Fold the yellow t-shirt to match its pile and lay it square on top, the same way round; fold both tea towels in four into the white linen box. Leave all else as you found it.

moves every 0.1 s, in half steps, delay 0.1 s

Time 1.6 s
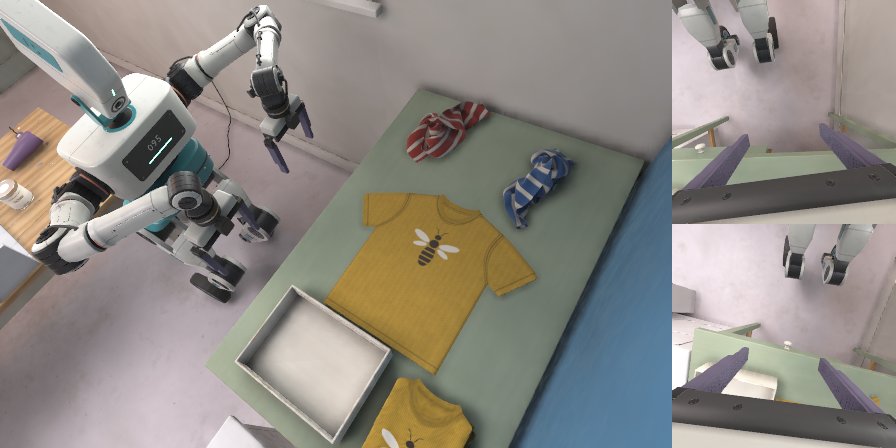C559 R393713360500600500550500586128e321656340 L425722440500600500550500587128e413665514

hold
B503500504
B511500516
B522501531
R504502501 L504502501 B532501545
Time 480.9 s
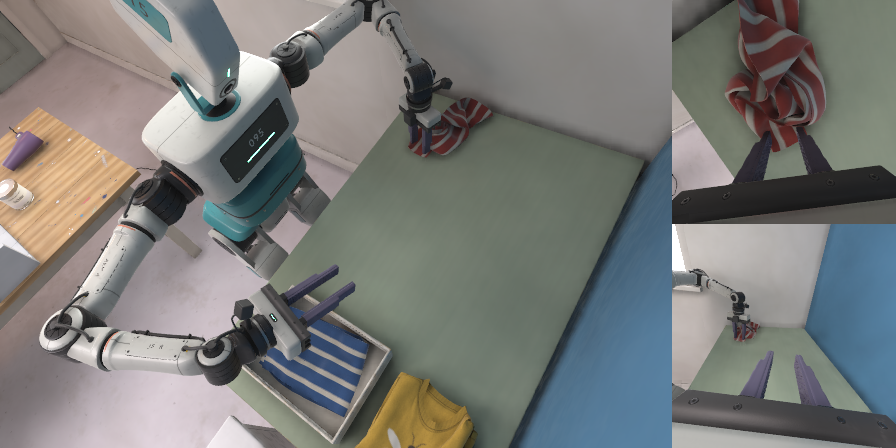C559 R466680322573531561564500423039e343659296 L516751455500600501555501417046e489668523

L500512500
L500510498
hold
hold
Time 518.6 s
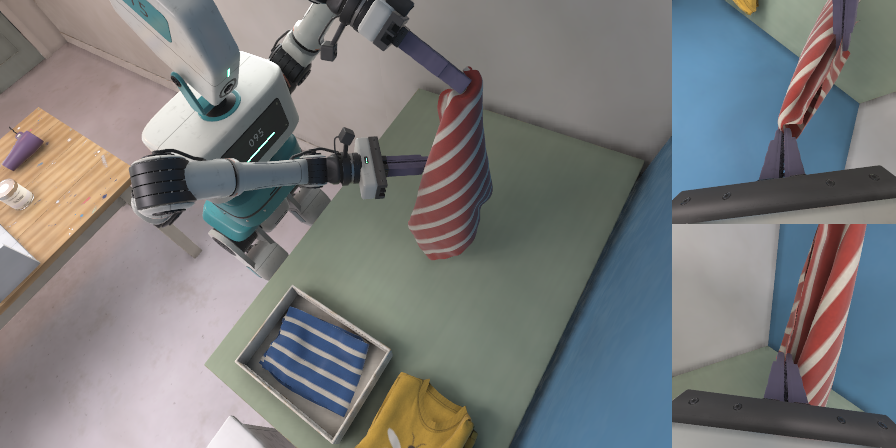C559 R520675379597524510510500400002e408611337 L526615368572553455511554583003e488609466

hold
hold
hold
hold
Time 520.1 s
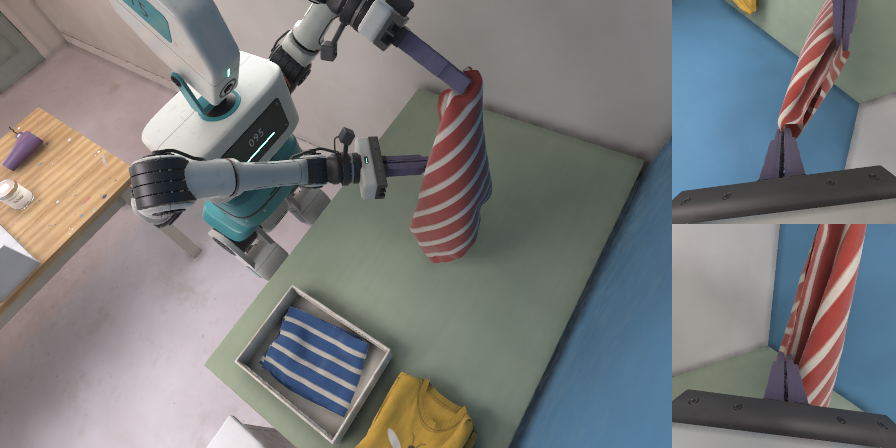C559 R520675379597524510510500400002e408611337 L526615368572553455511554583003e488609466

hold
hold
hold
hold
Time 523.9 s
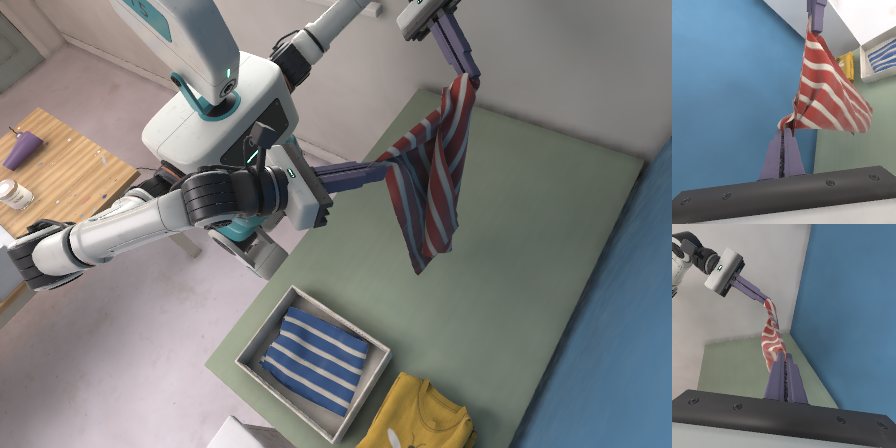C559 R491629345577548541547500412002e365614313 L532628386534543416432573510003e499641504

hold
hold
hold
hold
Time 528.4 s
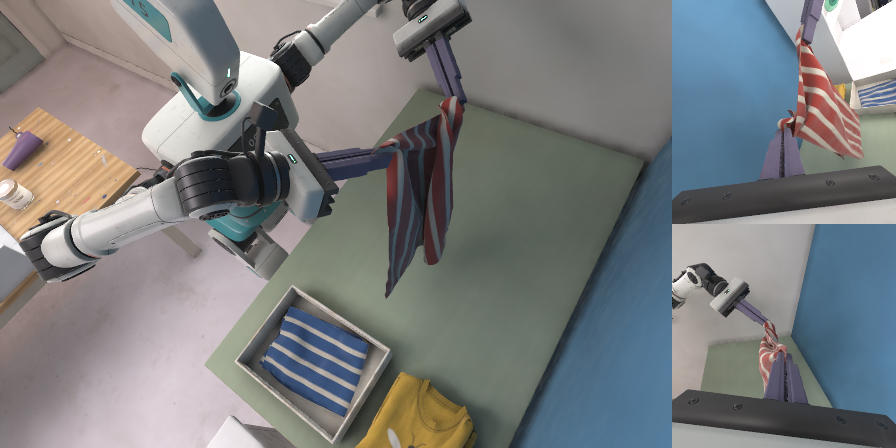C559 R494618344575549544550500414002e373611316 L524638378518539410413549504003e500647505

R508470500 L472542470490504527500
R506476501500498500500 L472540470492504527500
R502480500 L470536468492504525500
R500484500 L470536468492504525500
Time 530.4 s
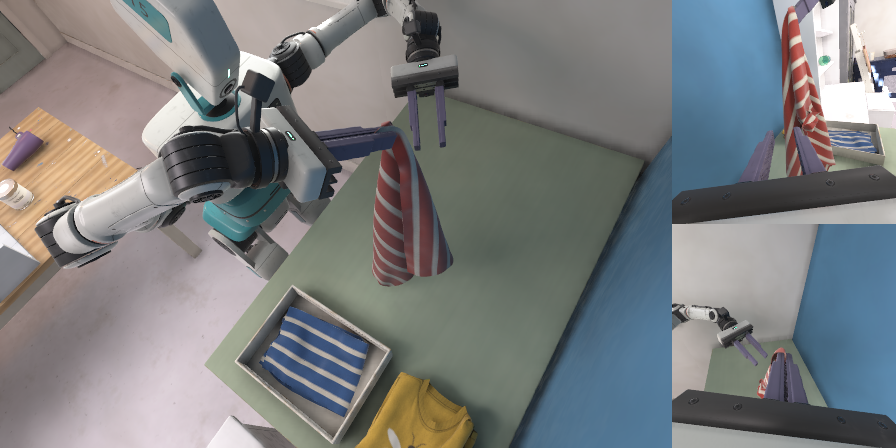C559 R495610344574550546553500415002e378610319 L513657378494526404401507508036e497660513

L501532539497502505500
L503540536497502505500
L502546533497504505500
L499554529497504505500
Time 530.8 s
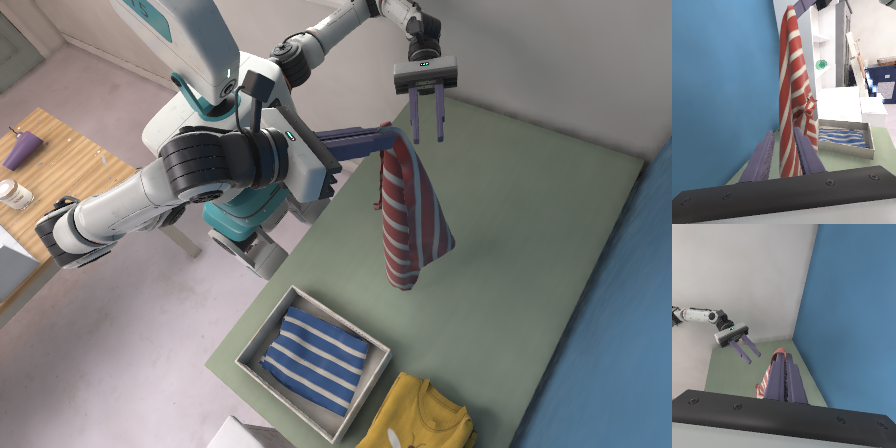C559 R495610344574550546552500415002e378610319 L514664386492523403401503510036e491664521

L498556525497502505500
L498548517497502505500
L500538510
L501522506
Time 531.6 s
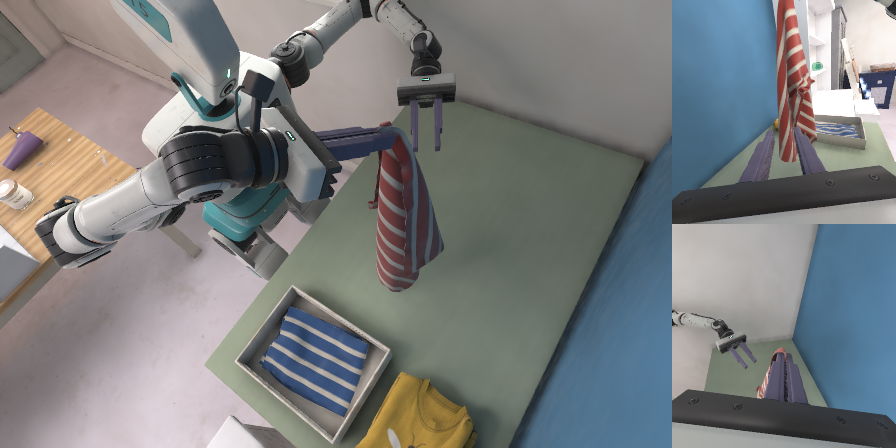C559 R495610344574550546552500415002e378610319 L513677392489521403401500511036e487666525

hold
L500498498
hold
hold
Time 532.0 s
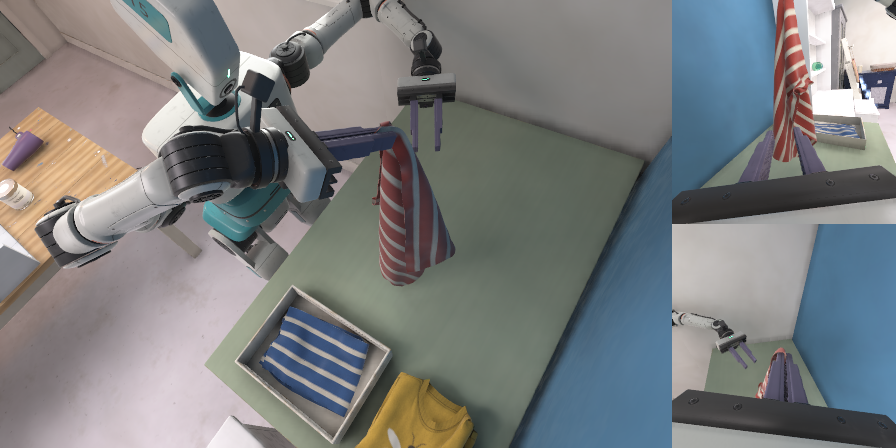C559 R495610344574550546552500415002e378610319 L513677391489521403401500511036e488666524

hold
hold
hold
hold
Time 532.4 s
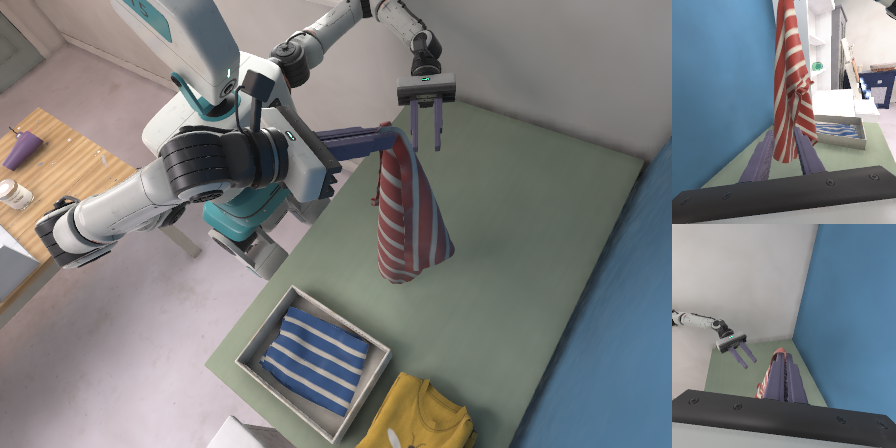C559 R495610344574550546552500415002e378610319 L513677391489521403401500511036e488666524

hold
hold
hold
hold
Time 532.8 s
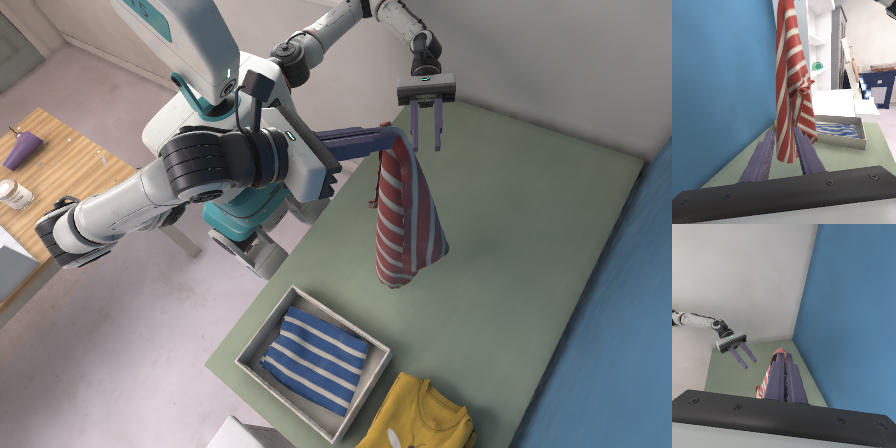C559 R495610344574550546552500415002e378610319 L513677391489521403401500511036e488666524

hold
hold
hold
hold
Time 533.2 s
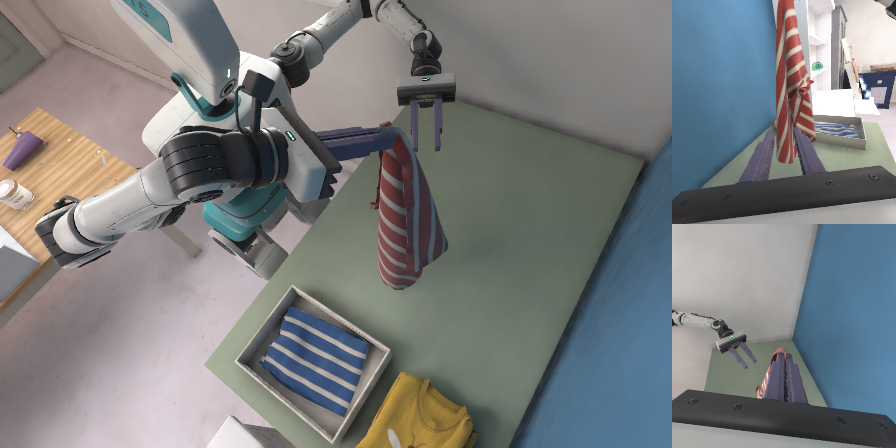C559 R495610344574550546552500415002e378610319 L513677391489521403401500511036e488666524

hold
hold
hold
hold
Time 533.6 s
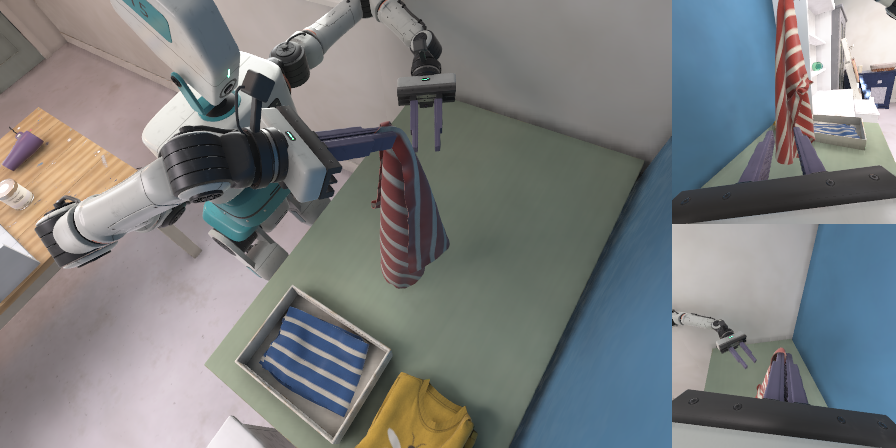C559 R495610344574550546552500415002e378610319 L513677391489521403401500511036e488666524

hold
hold
hold
hold
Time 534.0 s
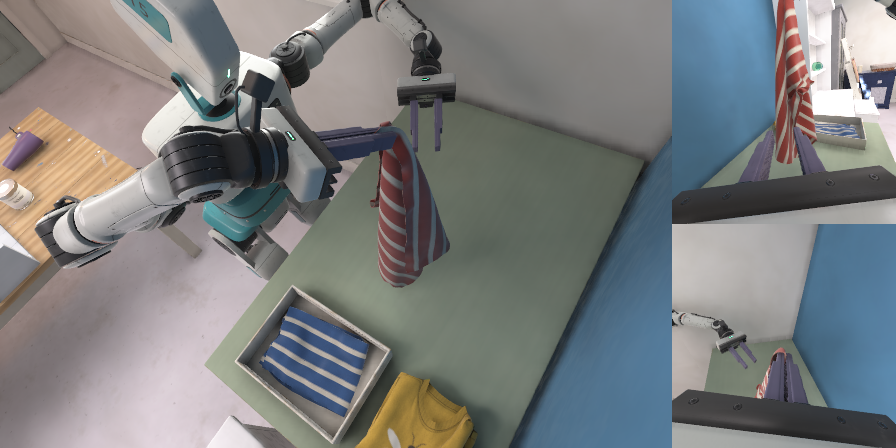C559 R495610344574550546552500415002e378610319 L513677391489521403401500511036e488666524

hold
hold
hold
hold
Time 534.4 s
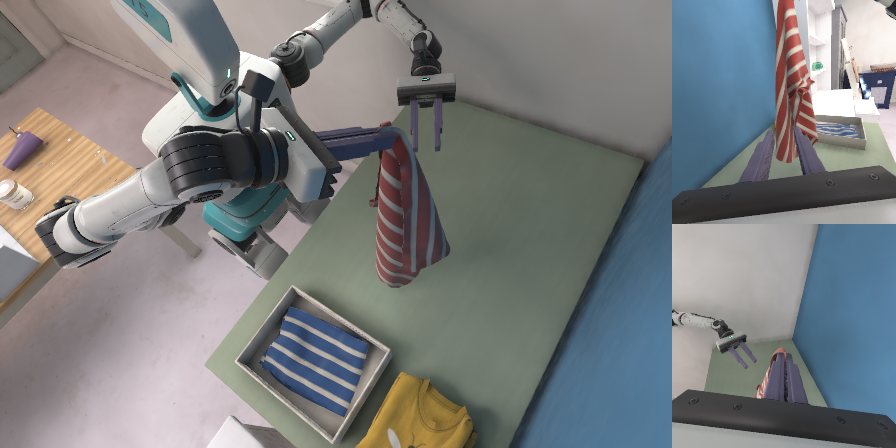C559 R495610344574550546552500415002e378610319 L513677391489521403401500511036e488666524

hold
hold
hold
hold
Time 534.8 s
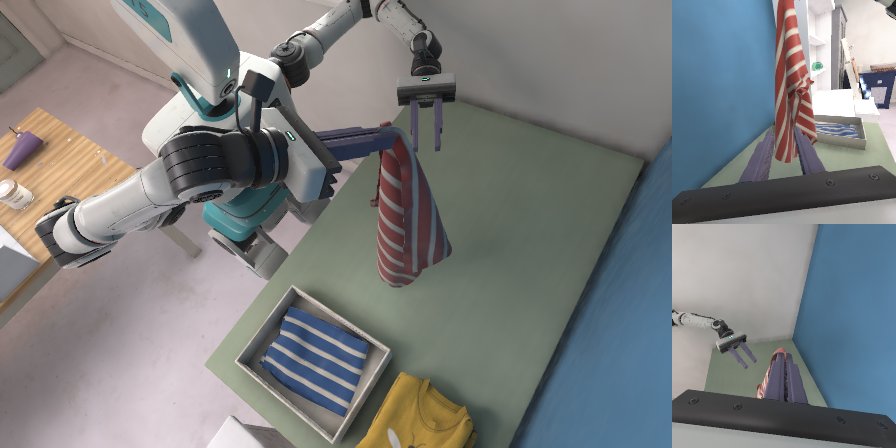C559 R495610344574550546552500415002e378610319 L513677391489521403401500511036e488666524

hold
hold
hold
hold
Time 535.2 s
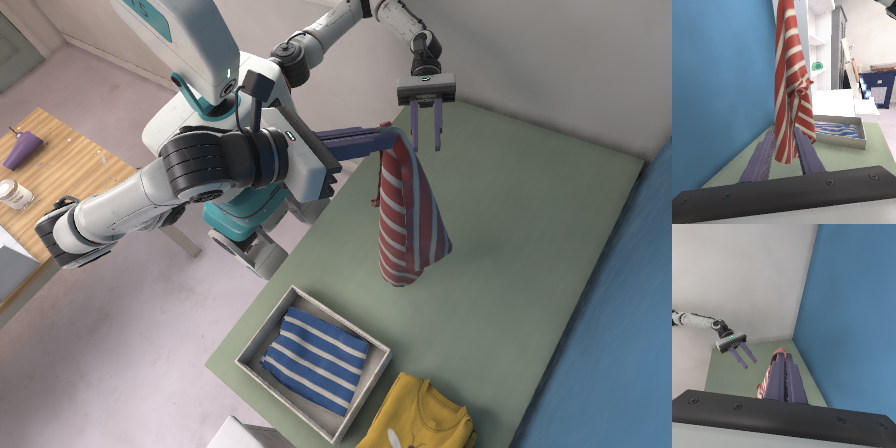C559 R495610344574550546552500415002e378610319 L513677391489521403401500511036e488666524

hold
hold
hold
hold
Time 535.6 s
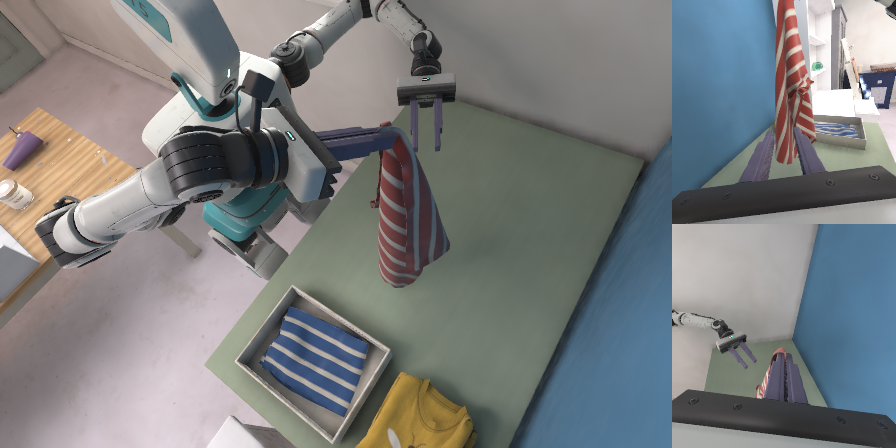C559 R495610344574550546552500415002e378610319 L513677391489521403401500511036e488666524

hold
hold
hold
hold
L494492491500506500500
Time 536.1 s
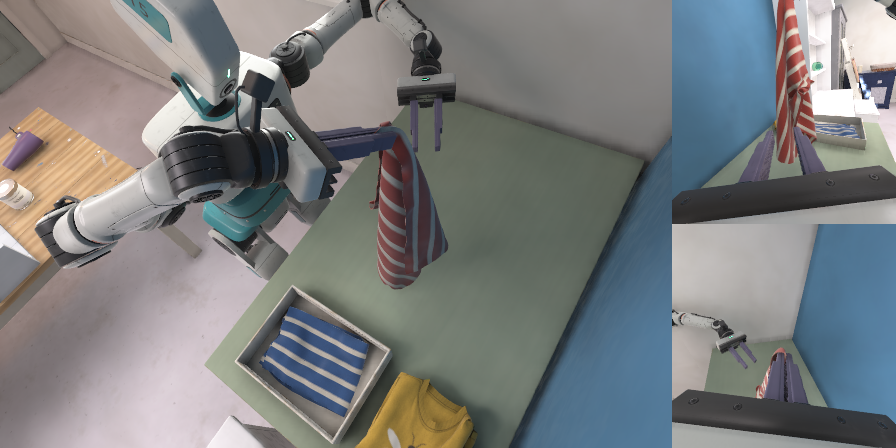C559 R495610344574550546552500415002e378610319 L513677391489521403401500511036e488666524

L487484480500512500500
L480476470500516502500
Re498500500 L475470463500520502497e537490458
L471466458500522500500
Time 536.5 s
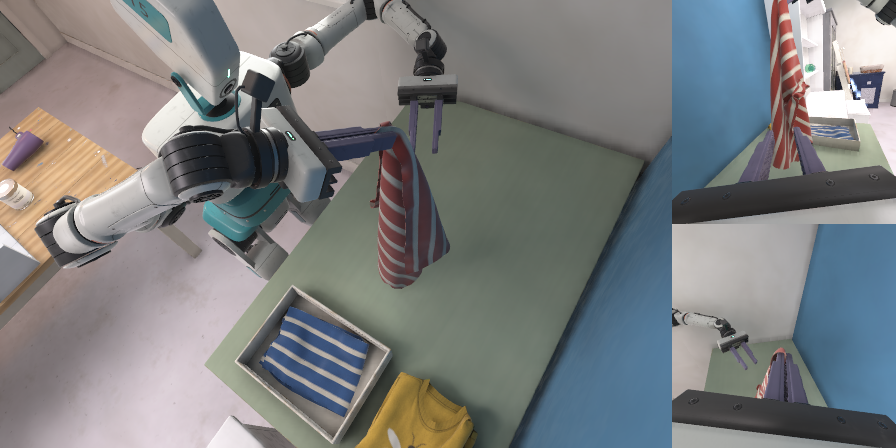C559 R495610344574550545552500415002e378610319 L510673386479521404402499521036e494665518

L471466458500522498500
L473468457500522500500e540504445
L474466459500522500500e539512439
L478474468500518500500e529512450
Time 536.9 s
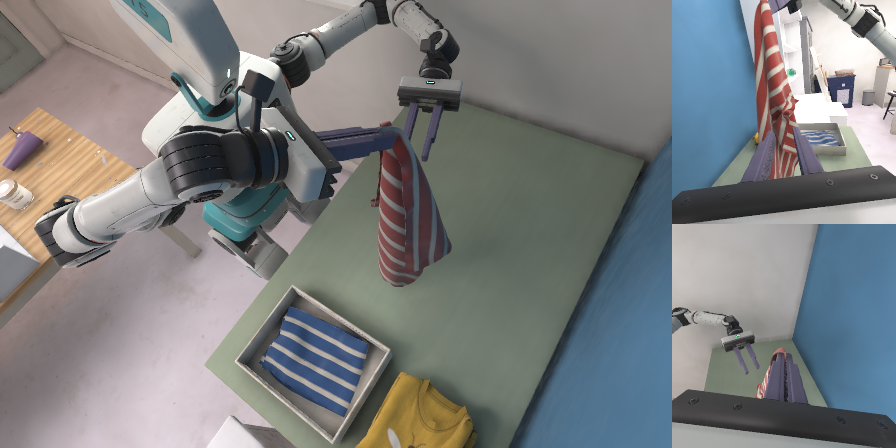C559 R495610344574550545552500415002e378609319 L504665377463521410408500538033e503665505

L485482479498512500500e518510465
Re502504500 L493490489e508508482
Re496494501 L499496496
hold
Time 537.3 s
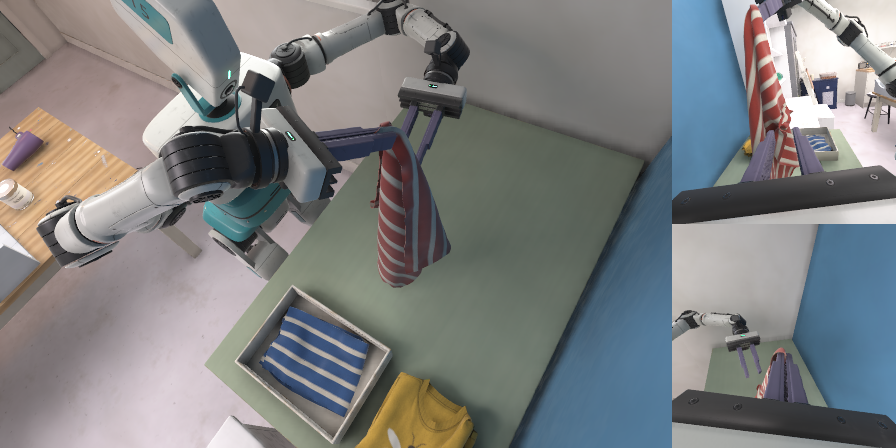C559 R495610344574550546552500415002e378610319 L501662373456521413411500545033e505667500

hold
hold
hold
hold
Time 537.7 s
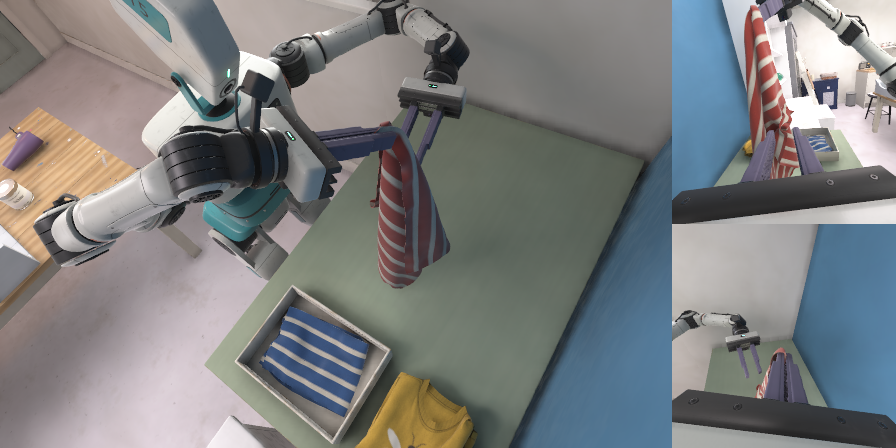C559 R495610344574550546552500415002e378609319 L501662373456520413411500545033e505666500

hold
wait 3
L497500495
L493502489e503510489
L490504484e505514486
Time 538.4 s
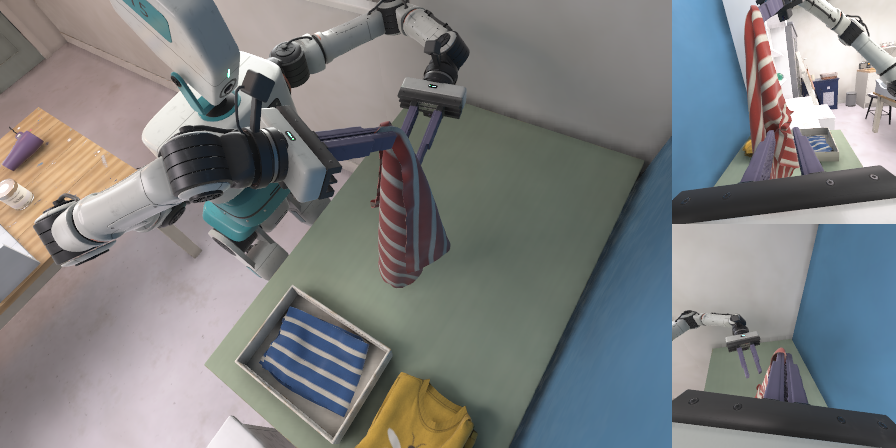C559 R495610344574550546552500415002e378609319 L501662372456520413411500545033e506667499

L489506478e506510484
L488504476e506504484
L488504476e506502484
L488506476e507502480
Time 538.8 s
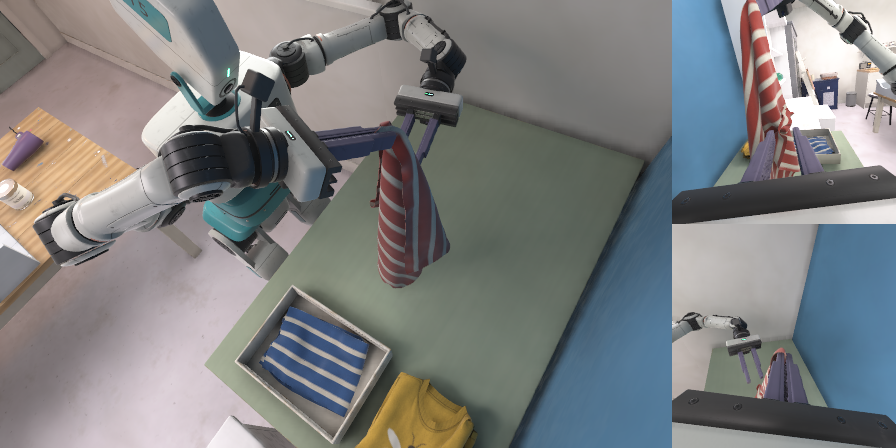C559 R495610344574550546552500415002e378609319 L498663367456520413411500545033e507669495

L486504477
L489504478
L489504478
L491504481
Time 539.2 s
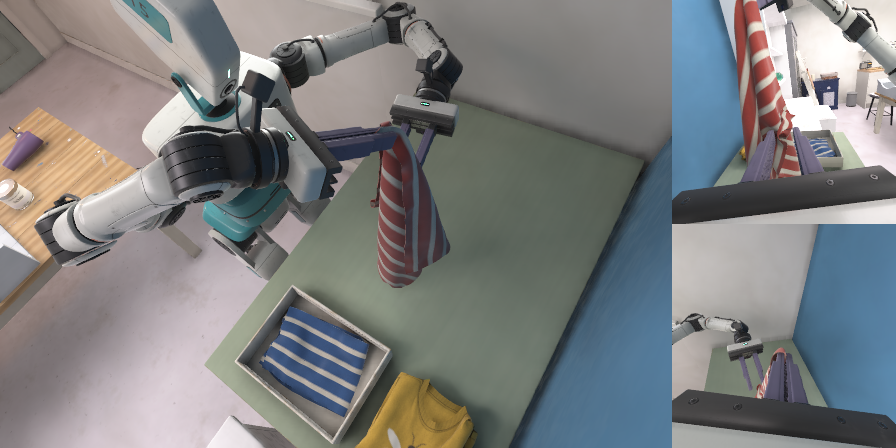C559 R495610344574550546552500415002e378609319 L495664362456520413411500545033e509669491

L493502487
L496502493
hold
hold
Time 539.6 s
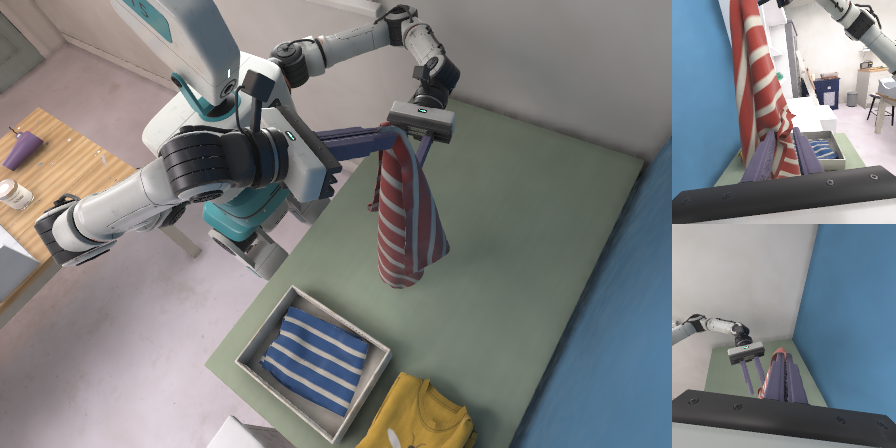C559 R495610344574550546552500415002e378609319 L494665359456520413411500545033e509669490

L500500502500500500467
hold
hold
hold
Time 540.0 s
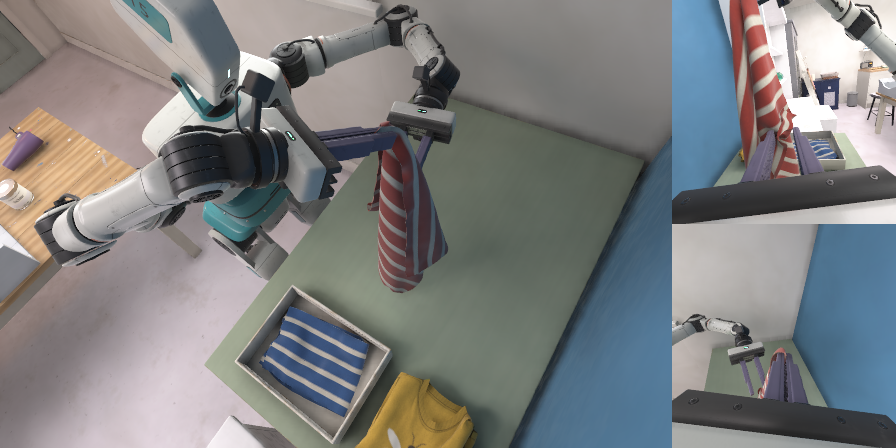C559 R495610344574550546552500415002e378609319 L494665360456520413411500545033e509669490

hold
hold
hold
hold
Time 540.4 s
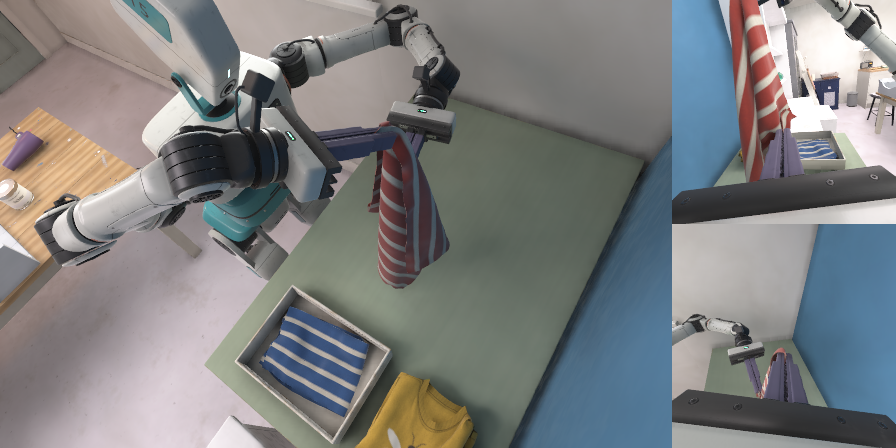C559 R495610344574550546552500415002e378609319 L494665360456520413411500545002e509669490

hold
hold
hold
hold
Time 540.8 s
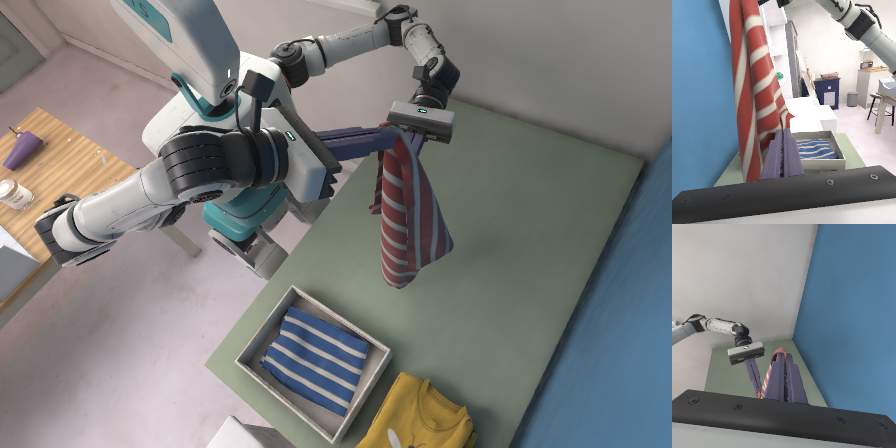C559 R495610344574550546552500415002e378609319 L494665360456520413411500545002e509669490

hold
hold
hold
hold
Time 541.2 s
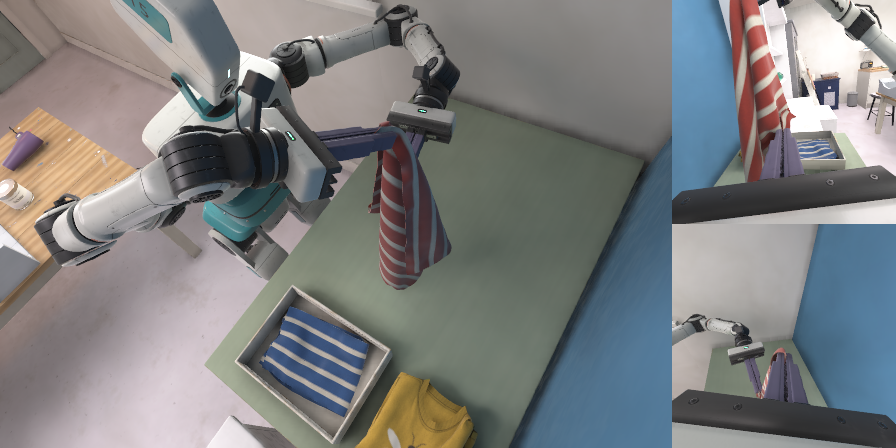C559 R495610344574550546552500415002e378609319 L494665360456520413411500545002e509669490

hold
hold
hold
hold
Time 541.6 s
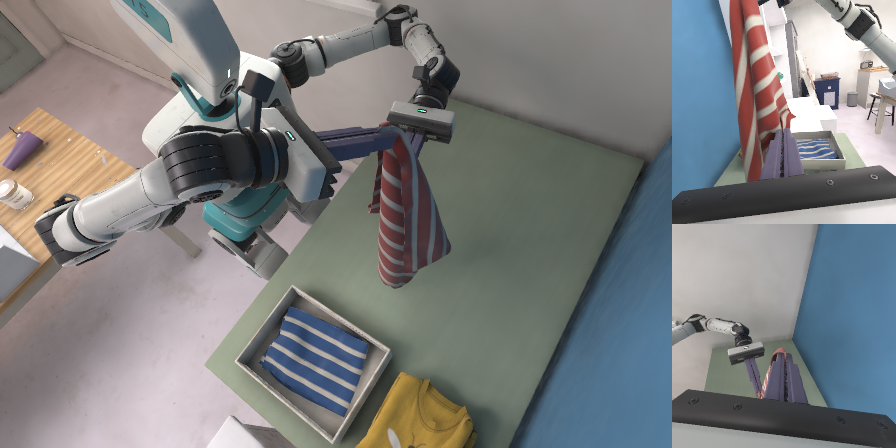C559 R495610344574550546552500415002e378609319 L494665360456520413411500545002e509669490

hold
hold
hold
hold
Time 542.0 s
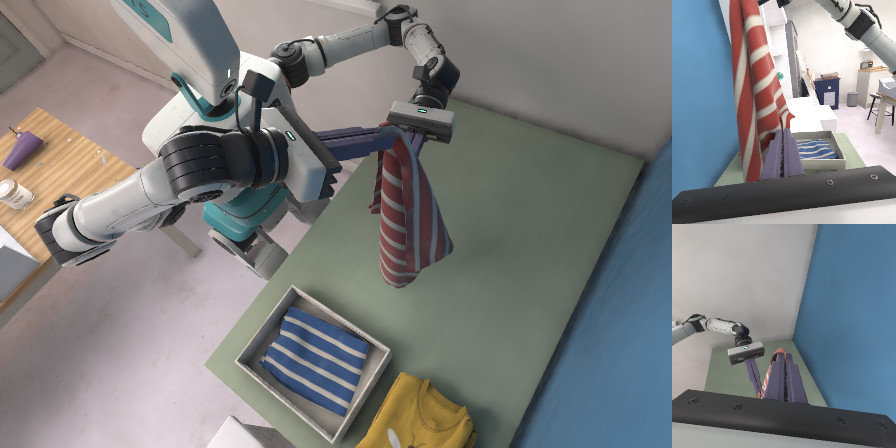C559 R495610344574550546552500415002e378609319 L494665360456520413411500545002e509669490

hold
hold
hold
hold
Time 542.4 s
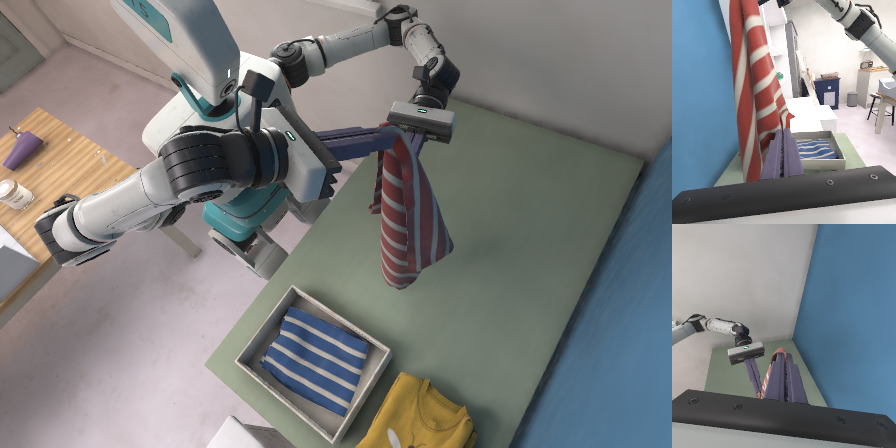C559 R495610344574550546552500415002e378609319 L494665360456520413411500545002e509669490

hold
hold
hold
hold
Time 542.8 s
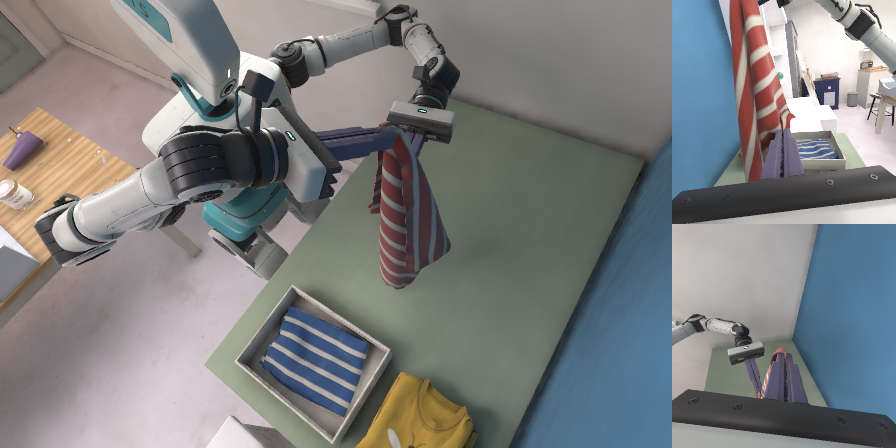C559 R495610344574550546552500415002e378609319 L494665360456520413411500545002e509669490

hold
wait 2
L506504509
R498500499 L515510519
L525512529502500500500
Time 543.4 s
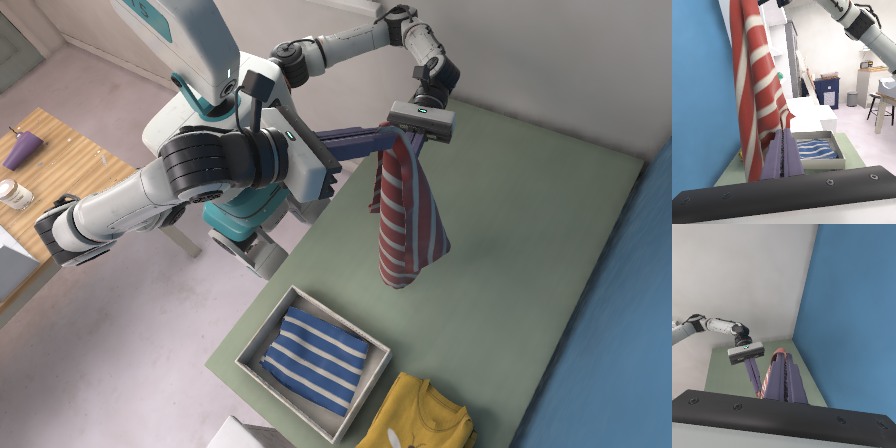C559 R495610344574550546552500415002e378609319 L495665361456520413411500545002e508670492

R498500499 L531512534
R498502499 L534510537
R495502497 L534508537502500500500
R493502498 L532504538
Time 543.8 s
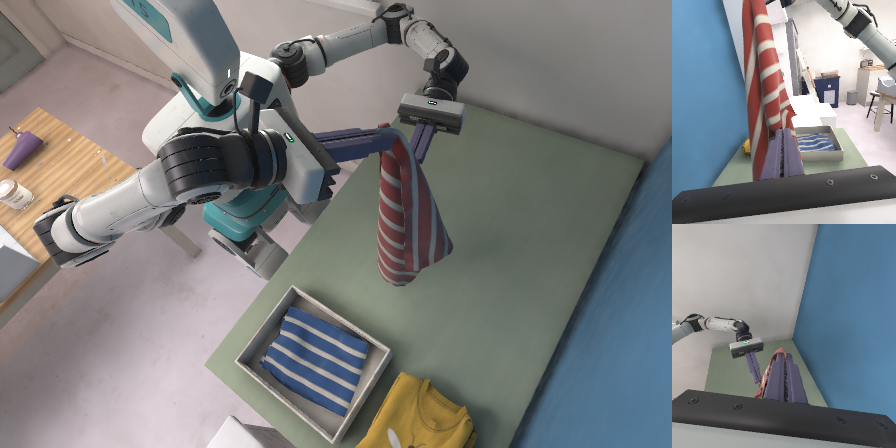C559 R494610344574550546552500415002e377610319 L502668369456521413411500545002e506671497

R493504498 L531498536503500497500
R493506496499498502500 L533492535505500497500
R490508494 L535486535505498497500
R490510494499498502500 L535480535503498497500e495482514
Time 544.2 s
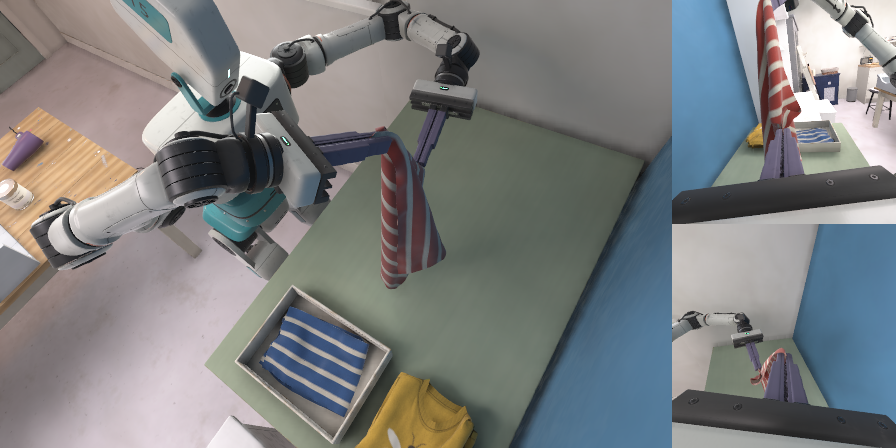C559 R493611343573551546553500415002e376610318 L509667377457525413410500544002e505670500

R488512495 L533474535504498499500
R488514495500496502500 L533470533506498499500
R488514495499496502500 L530470532505498497500
R488516495 L527468526505498497500
